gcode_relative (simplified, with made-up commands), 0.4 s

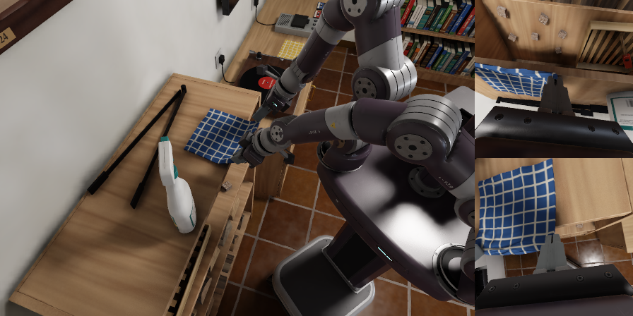R 153 -458 341, 43 -30 -85, -76 -63 -16, 1. L 297 -352 341, 31 -48 -82, 84 55 0, 2. Camera 553 68 1032, -30 -50 -82, -85 53 -1

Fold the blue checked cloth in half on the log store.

T1 G91 G1 X-9.2 Y16.3 Z3.2 A0.1 B0.2 C0.9 S1.7
T2 G91 G1 X-12.4 Y18.2 Z2.6 A0.2 B-0.4 C0.7 S1.3
